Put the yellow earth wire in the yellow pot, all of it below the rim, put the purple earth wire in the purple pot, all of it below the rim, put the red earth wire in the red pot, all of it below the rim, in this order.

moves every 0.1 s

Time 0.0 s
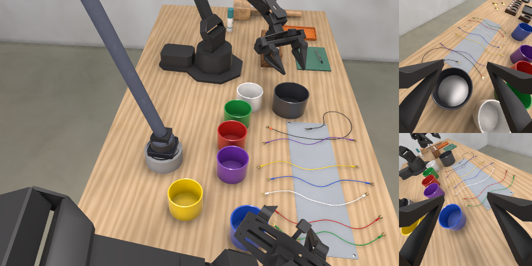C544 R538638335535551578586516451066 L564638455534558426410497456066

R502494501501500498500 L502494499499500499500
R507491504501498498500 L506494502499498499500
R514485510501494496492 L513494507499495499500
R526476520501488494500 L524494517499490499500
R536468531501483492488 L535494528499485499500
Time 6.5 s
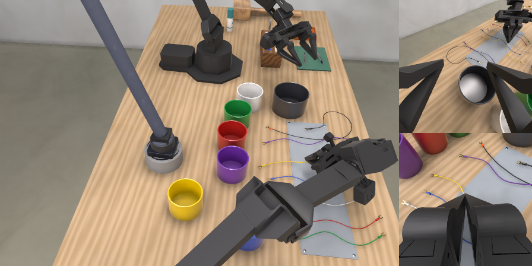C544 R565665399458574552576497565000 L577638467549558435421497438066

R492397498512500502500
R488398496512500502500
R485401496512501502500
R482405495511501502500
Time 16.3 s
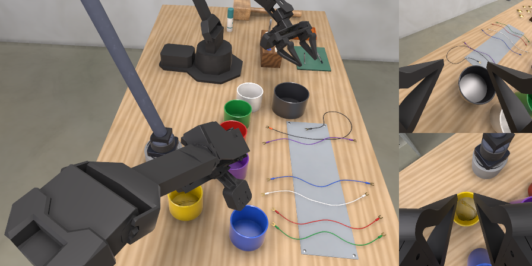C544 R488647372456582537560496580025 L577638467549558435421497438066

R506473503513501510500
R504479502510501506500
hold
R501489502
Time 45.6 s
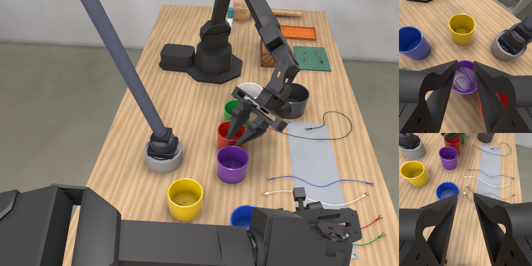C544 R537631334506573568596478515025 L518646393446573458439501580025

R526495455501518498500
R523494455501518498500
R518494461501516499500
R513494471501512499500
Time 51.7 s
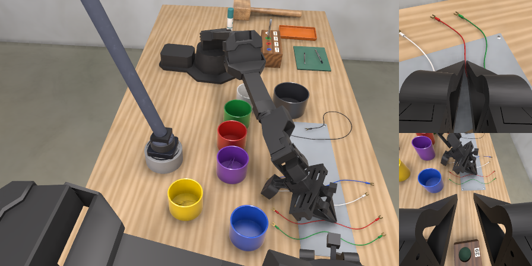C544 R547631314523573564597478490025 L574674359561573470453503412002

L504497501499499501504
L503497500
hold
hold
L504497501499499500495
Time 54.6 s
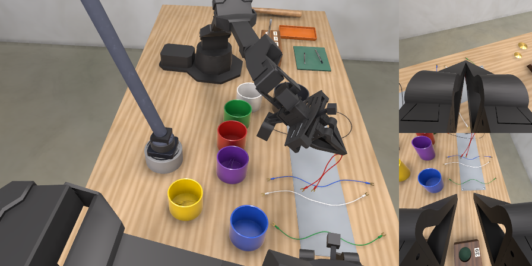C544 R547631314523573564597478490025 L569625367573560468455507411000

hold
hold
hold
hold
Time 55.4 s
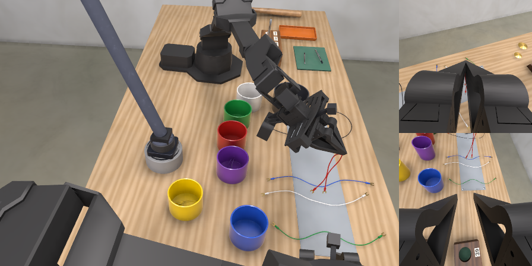C544 R547631314523573564597478490025 L569625367573560468455507411000

hold
hold
hold
L497472504496501499500
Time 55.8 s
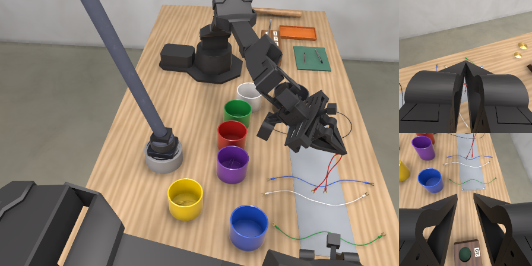C544 R547631314523573564597478490025 L569625367573560468455507411000

L494472505497503500500
L489471507498506501500
L483471508499510501500
L478470510500513502500
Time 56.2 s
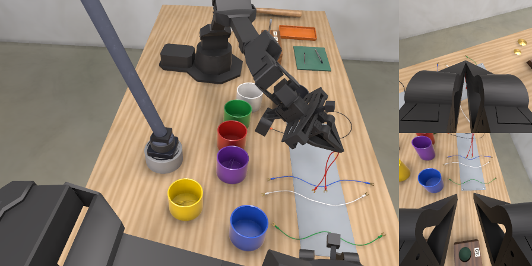C544 R547631314523573564597478490025 L567625368571562466451508413000

L474470513501516502500
L468470518501518503500
L464470523501520504500
L461470527501522504500
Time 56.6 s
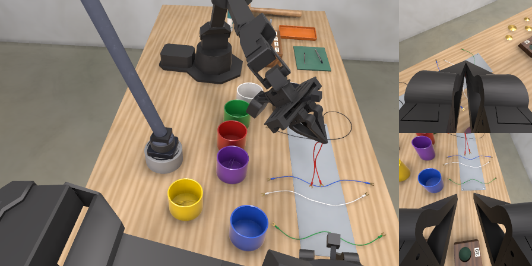C544 R547631314523573564597478490025 L560623372563566460438511422000

L459470531500523504500
L458472535499524504500
L457474539498524504500
L456477543497524504500
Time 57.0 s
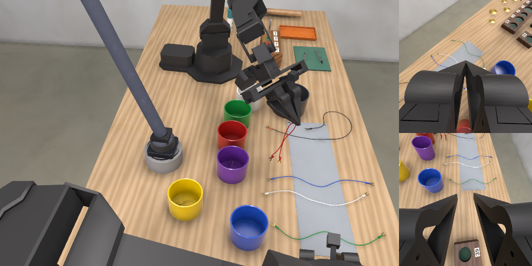C544 R547631314523573564597478490025 L547619383546572448418511443000

L455479547495524503500
L455480551493523503500
L457482554492522502500
L462486553492520502500
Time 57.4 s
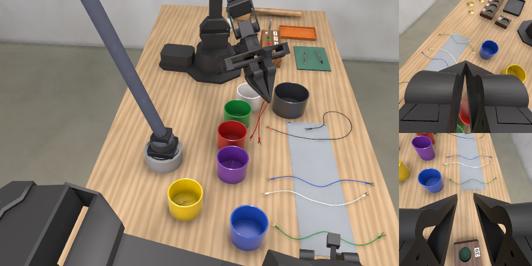C544 R547631314523573564597478490025 L535617396531573438407507463000

L467490549492517501500
L472492542492514501500
L476493535492511501500
L481493527493509500500
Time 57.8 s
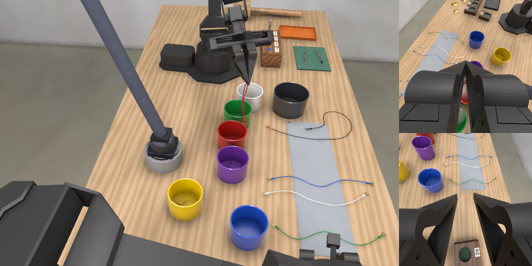C544 R547631314523573564597478490025 L525617413516569429402504481000

L486493520494506500500
L491492512495504500500
hold
hold
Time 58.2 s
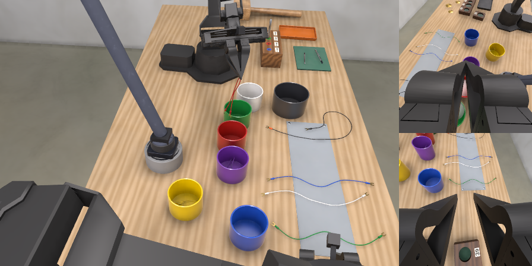C544 R547631314523573564597478490025 L521618418513567427401503486000

hold
hold
hold
hold
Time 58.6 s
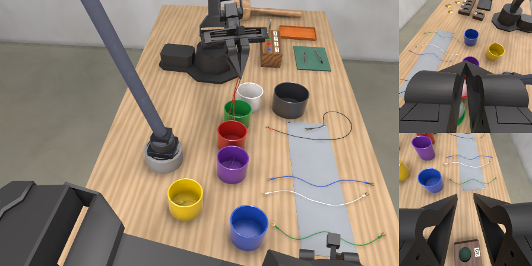C544 R547631314523573564597478490025 L521618418513567427401503486000

hold
hold
hold
hold
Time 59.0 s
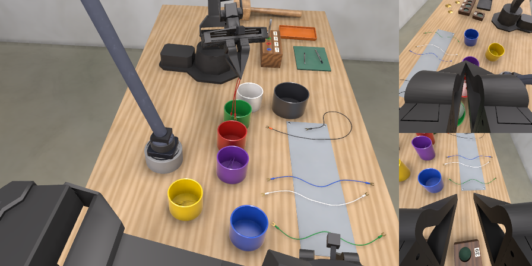C544 R547631314523573564597478490025 L521618418513567427401503486000

hold
hold
L499491500
L498496500499501500500
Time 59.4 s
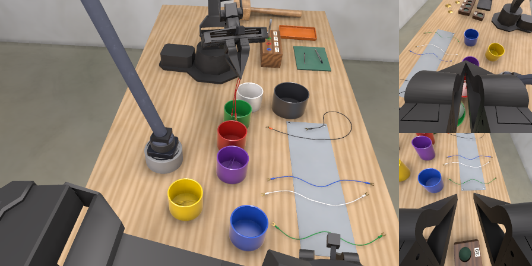C544 R547631314523573564597478490025 L521618418512567427401503486000

L498503501502501500500
L499515500507500500500
L499527499511500501500
L501531494515498502500
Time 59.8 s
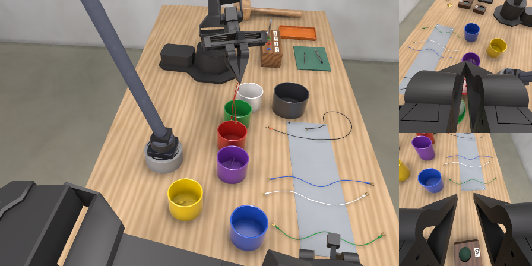C544 R547631314523573564597478490025 L521623418512572431401504486000

L502529488517496503500
L504524481518494504500
L504520476519493504500
L505518475519493504500
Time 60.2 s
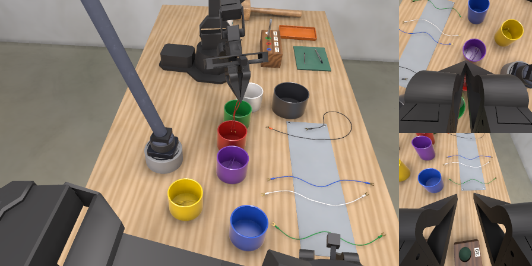C544 R547631314523573564597478490025 L522633416512584447402503483000

L504517478518493504500
L502517491513496503500
L500517505507499502500
L499516517502501501500
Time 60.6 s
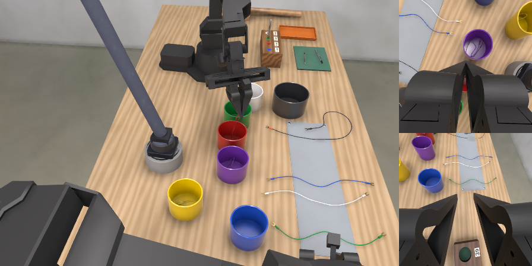C544 R547631314523573564597478490025 L523641411511593466403504478000

L499518526500503500500
L498516531498504500500
L497514530497504500500
L498517523497503500500
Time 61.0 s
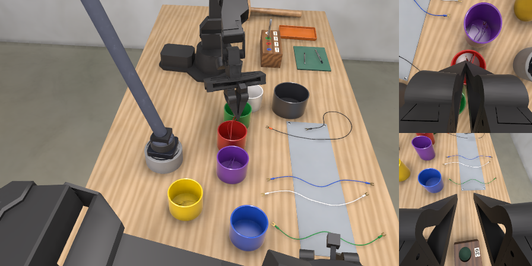C544 R547631314523573564597478490025 L522650421509594469402504481000

L499520512
L502521496
L505521482
L506524476
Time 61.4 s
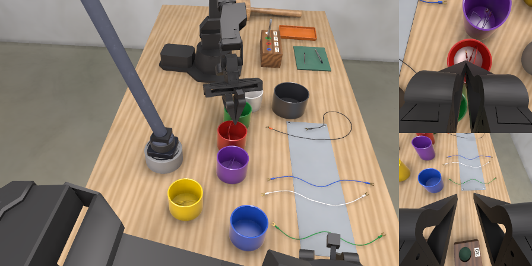C544 R547631314523573564597478490025 L521658423509594468401503483000

L507523474
L506518475
L505514478497499499510
L504506484497499499509
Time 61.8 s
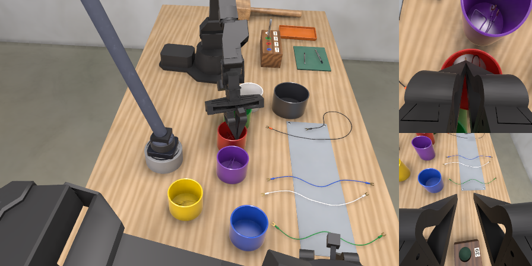C544 R547631314523573564597478490025 L522666418509594468401504484000

L503500488
hold
hold
hold
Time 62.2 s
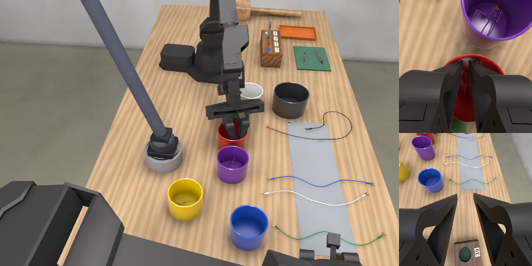C544 R547631314523573564597478490025 L523669416509594468402504483008

hold
hold
hold
hold
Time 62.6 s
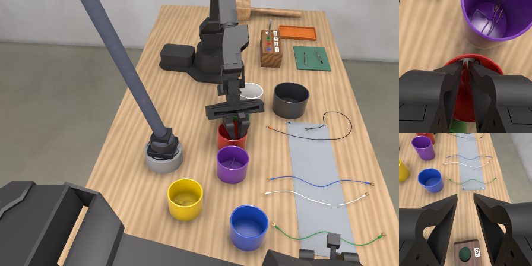C544 R547631314523573564597478490025 L523669416509594468402504483008

hold
L501493493
L501492493
L501484493
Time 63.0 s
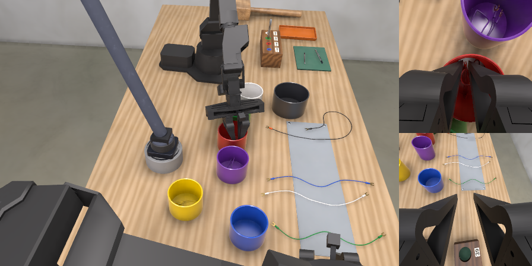C544 R547631314523573564597478490025 L523669416509594468402504483008

L501473493497499500505
L501457493496500500500
L501441493493500500508
L500435494487501499500
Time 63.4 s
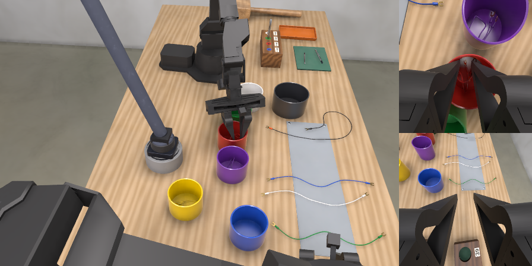C544 R547631314523573564597478490025 L523662416509595469402504483018

L500436497482502498504
L499442499477503497500
L499450503476503496503
L499454504476504496500
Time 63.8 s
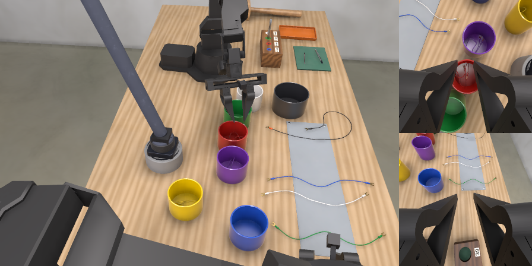C544 R547631314523573564597478490025 L522646416510587452401503484025

L499456504477503496500
L499461503480503497500
L500468502484502497500
L500477501489502498500
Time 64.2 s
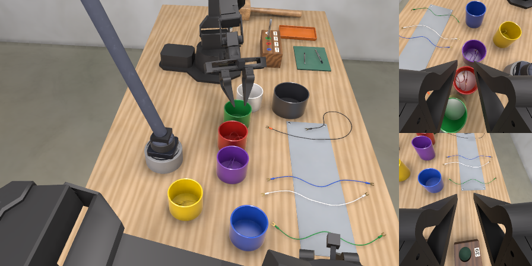C544 R547631314523573564597478490025 L522637417511576437401503486025

hold
hold
hold
hold
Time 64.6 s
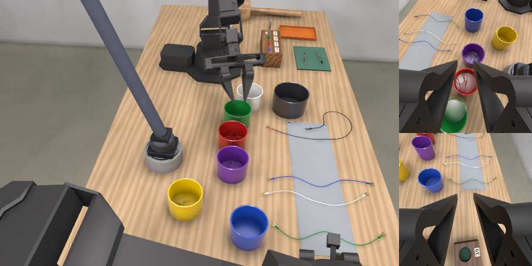C544 R547631314523573564597478490025 L522635417511573433401503487025

hold
hold
hold
hold
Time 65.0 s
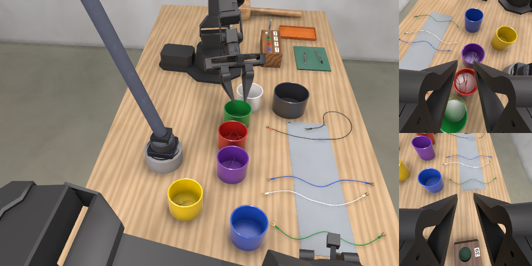C544 R547631314523573564597478490025 L522635417511573433401503487025

hold
hold
hold
hold
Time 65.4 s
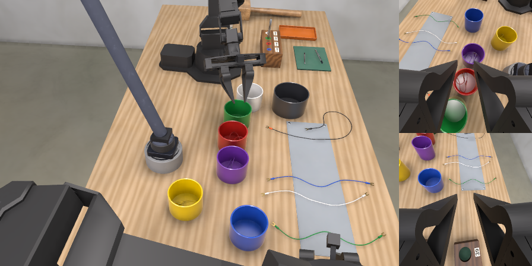C544 R547631314523573564597478490025 L522635417511573433401503487025

hold
hold
hold
hold
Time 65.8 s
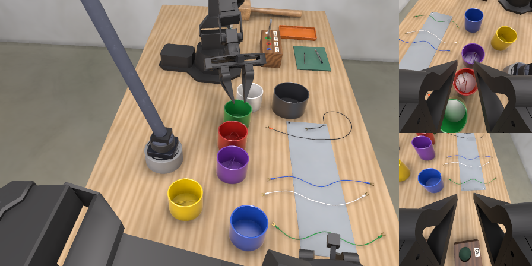C544 R547631314523573564597478490025 L522635417511573433401503487025

done
